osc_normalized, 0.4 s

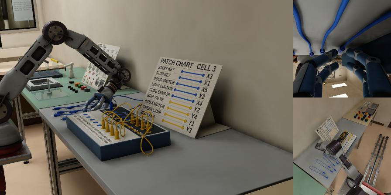R 700 -144 34, -78 -29 -55, 34 -94 1, 18, tips 18 -17 146, 18 17 146, -18 16 147, -18 -16 147. Base. Camera 219 -1824 510, 41 88 -23, 90 -43 -6

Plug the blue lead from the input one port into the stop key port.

[-0.002, 0.001, -0.025, 0.000, 0.000, 0.000, 0.74, 0.000, 0.009, 0.000, 0.000, -0.009, 0.000, 0.000, -0.010, -0.004, 0.000, 0.010, 0.004, 0.000, 0.000, 0.000]
